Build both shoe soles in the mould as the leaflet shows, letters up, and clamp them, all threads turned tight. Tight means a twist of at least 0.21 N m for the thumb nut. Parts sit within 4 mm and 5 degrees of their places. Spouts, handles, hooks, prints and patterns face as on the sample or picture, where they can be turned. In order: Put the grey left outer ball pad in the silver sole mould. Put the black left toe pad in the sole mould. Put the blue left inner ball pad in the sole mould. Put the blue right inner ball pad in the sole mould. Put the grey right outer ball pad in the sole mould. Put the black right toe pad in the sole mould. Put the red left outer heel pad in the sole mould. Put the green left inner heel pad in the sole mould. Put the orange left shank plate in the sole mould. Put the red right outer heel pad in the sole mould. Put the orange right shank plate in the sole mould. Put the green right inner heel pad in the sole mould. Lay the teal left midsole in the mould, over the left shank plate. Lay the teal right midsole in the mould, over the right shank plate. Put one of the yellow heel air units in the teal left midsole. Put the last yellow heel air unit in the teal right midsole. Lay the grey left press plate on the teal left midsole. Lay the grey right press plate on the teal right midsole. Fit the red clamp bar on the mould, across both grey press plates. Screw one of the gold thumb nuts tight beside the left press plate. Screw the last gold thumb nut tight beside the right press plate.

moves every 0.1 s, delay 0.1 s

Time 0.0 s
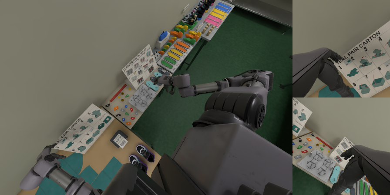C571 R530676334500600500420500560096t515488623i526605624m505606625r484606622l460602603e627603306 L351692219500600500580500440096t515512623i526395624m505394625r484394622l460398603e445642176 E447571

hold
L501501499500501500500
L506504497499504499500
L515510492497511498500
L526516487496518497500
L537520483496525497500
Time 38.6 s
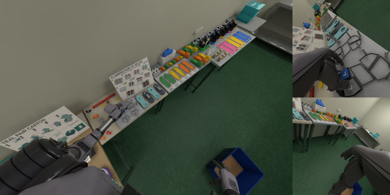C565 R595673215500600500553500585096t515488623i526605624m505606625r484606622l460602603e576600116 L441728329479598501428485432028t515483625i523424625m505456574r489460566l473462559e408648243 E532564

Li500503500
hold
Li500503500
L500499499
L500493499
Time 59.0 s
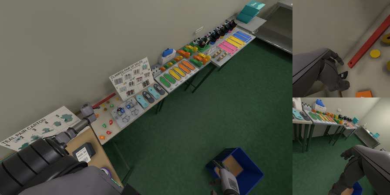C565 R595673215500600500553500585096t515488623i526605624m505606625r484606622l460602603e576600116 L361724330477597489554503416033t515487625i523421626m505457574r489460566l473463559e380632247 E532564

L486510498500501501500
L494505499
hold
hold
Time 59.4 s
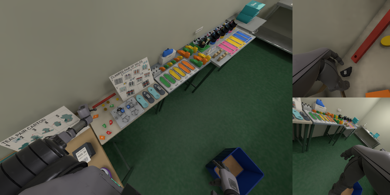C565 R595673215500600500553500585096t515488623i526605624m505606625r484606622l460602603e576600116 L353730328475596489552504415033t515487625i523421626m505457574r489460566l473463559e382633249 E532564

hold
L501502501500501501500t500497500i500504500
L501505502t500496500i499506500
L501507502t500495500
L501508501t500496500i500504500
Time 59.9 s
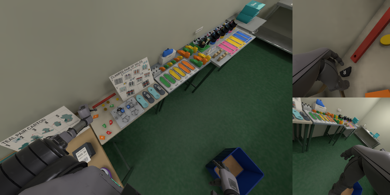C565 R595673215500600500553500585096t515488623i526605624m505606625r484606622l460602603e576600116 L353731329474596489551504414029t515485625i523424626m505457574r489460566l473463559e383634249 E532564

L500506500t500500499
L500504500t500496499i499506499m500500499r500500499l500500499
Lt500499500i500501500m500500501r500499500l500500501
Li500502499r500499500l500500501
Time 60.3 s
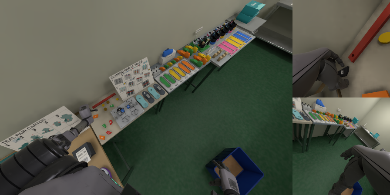C565 R595673215500600500553500585096t515488623i526605624m505606625r484606622l460602603e576600116 L353733329474596489551504414024t515481624i523429626m505457574r489460566l473463559e386636251 E532564

Lt500499500i500498500m500500501r500500501l500500501
Lt500499500i500498500
Lt500499500i500500501
Lt500496500i499504500
Lt500495500
Li499506500
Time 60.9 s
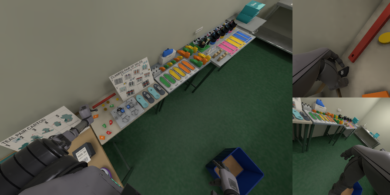C565 R595673215500600500553500585096t515488623i526605624m505606625r484606622l460602603e576600116 L353733329474596489551504414020t515478624i523430626m505457575r489460567l473463560e386636251 E532564

Lt500496500
Lt500496500i499505500
Lt500496500i499506499
L500501499500500500500t500496500i499506499
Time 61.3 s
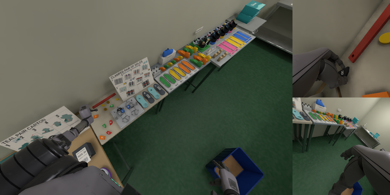C565 R595673215500600500553500585096t515488623i526605624m505606625r484606622l460602603e576600116 L353733329474596489551504414013t515474624i522435626m505457575r489460567l473463560e386636251 E532564

Lt501499500i500503499r500500499l500500499
Lt501496499i500505499m500500497r500500497l500500498
Ll500500497
Lt500495499i499506499m500500497r500500497
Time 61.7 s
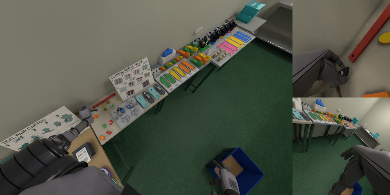C565 R595673215500600500553500585096t515488623i526605624m505606625r484606622l460602603e576600116 L353733329474596490551505414010t515472624i522437626m505457574r489460565l473463559e386636251 E532564

Lm500500497r500500497l500500498
hold
hold
L504496500t501495499m500500498r500499499l500499498
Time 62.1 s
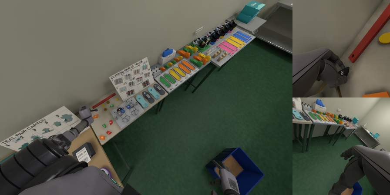C565 R595673215500600500553500585096t515488623i526605624m505606625r484606622l460602603e576600116 L353733329474596490551505414010t514472624i522438626m505457570r489460562l473463556e386636251 E532564

L510489501500501500500
L518476504500503500500
L525467506500504500500
L530466506500506500500
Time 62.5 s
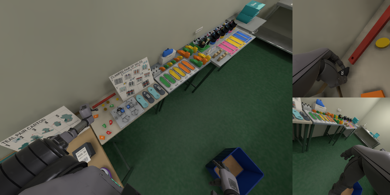C565 R595673215500600500553500585096t515488623i526605624m505606625r484606622l460602603e576600116 L357729330474596490550505414009t514472624i522438626m505457568r488459561l473462555e382634248 E532564

L533472506500507500500
L533483506499509500500
L533492506499511500500
L532498506500512500500
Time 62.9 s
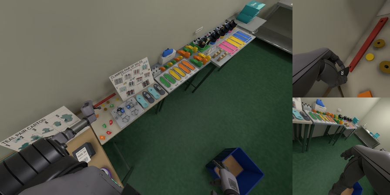C565 R595673215500600500553500585096t515488623i526605624m505606625r484606622l460602603e576600116 L370717332473596493541505409009t514472624i522438626m505457568r488459561l473462554e377629245 E532564

L532501506500514499500
L533501506500516499500
L533500506500517500500
L533500506500519500500
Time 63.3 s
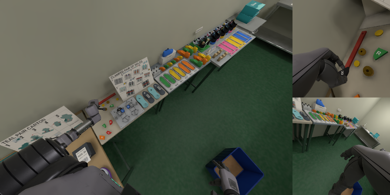C565 R595673215500600500553500585096t515488623i526605624m505606625r484606622l460602603e576600116 L381717335472596497526504403009t514472624i522438626m505457568r488459561l473462554e381633243 E532564

L532500506500520499500
L532500506500522499500
L532500505500523500500
L532500505500525500500
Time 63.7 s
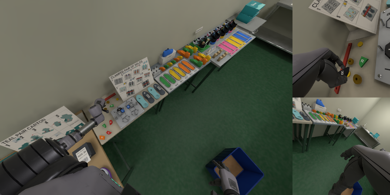C565 R595673215500600500553500585096t515488623i526605624m505606625r484606622l460602603e576600116 L396717338473596506495504400009t514472624i522438626m505457568r488459561l473462554e384635242 E532564

L532500505500526499500
L531500506500528499500
L531500506500530500500
L531500506500532500500
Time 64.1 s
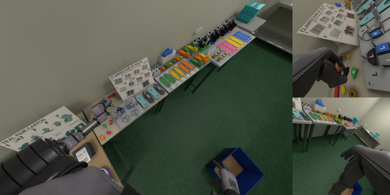C565 R595673215500600500553500585096t515488623i526605624m505606625r484606622l460602603e576600116 L410717340476596515460504409009t514472624i522438626m505457568r488459561l473462554e386637242 E532564

L531500506500533500500
L530500506500534500500
L530499506499536500500
L531499506499539500500
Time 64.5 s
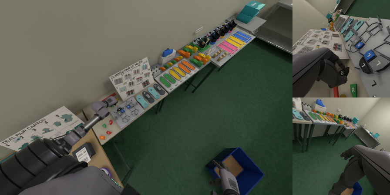C565 R595673215500600500553500585096t515488623i526605624m505606625r484606622l460602603e576600116 L421717342484596523428504431009t514472624i522438626m505457568r488459561l473462554e387637247 E532564

L531499506499540500500
L531500506499542500500
L530500506499543499500
L529500507499543499500
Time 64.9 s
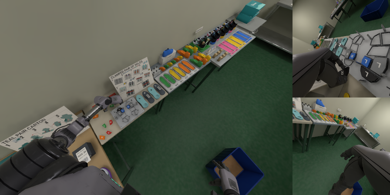C565 R595673215500600500553500585096t515488623i526605624m505606625r484606622l460602603e576600116 L436717345499596529401503486009t514472624i522438626m505457568r488459561l473462554e390637261 E532564

L528502506499542500500
L521505505499532500500
L513508502498522500500
L505507500498511501500
